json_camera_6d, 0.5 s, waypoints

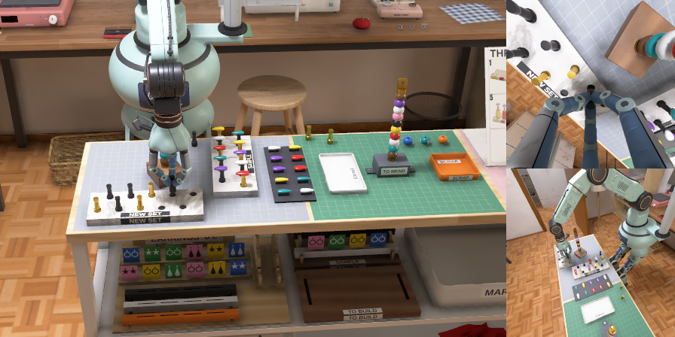R -188 23 1624, -2 84 54, 88 -24 41, 4, tips 0 -9 146, 8 5 146, -10 6 146. Base. Camera 965, 1 -84 -54
{"arm": {"position": [-0.188, 0.023, 1.624], "rotation": [-0.474, -0.487, 0.734, 0.880, -0.244, 0.406], "gripper": 0.004, "thumb": [0.000, -0.009, 0.146], "index": [0.008, 0.005, 0.146], "middle": [-0.010, 0.006, 0.146]}, "base": [0.000, 0.000, 0.000]}

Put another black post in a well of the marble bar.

{"arm": {"position": [-0.188, 0.027, 1.627], "rotation": [-0.474, -0.487, 0.734, 0.881, -0.244, 0.407], "gripper": 0.000, "thumb": [0.000, 0.002, 0.141], "index": [-0.006, -0.002, 0.138], "middle": [0.002, -0.002, 0.138]}, "base": [0.000, 0.000, 0.000]}
